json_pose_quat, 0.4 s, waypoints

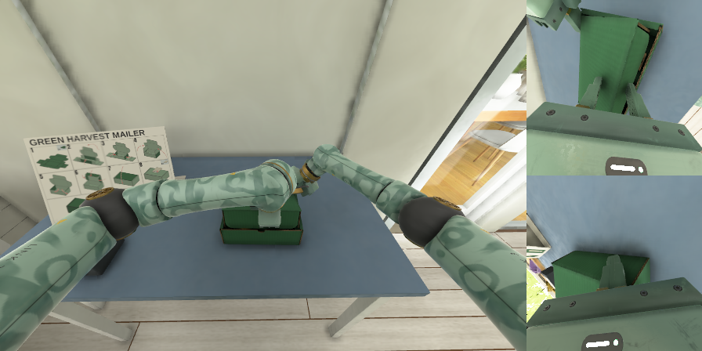R 646 -78 50, 0 57 -82, -1 -82 -57, 0. L 509 -15 132, 45 -1 -89, -89 1 -45, 44. Base. Head 0 39. Camera 185 0 526, 78 0 -63, 0 -100 0
{"right": {"position": [0.646, -0.078, 0.050], "rotation": [0.299, -0.954, 0.006, 0.000], "gripper": 0.000}, "left": {"position": [0.509, -0.015, 0.132], "rotation": [0.161, -0.683, 0.693, -0.166], "gripper": 0.044}, "base": [0.000, 0.000, 0.000], "head": [0.000, 0.680]}

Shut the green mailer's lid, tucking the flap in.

{"right": {"position": [0.647, -0.078, 0.050], "rotation": [0.299, -0.954, 0.002, 0.001]}, "left": {"position": [0.505, -0.016, 0.123], "rotation": [0.178, -0.678, 0.689, -0.185], "gripper": 0.043}, "head": [0.002, 0.680]}
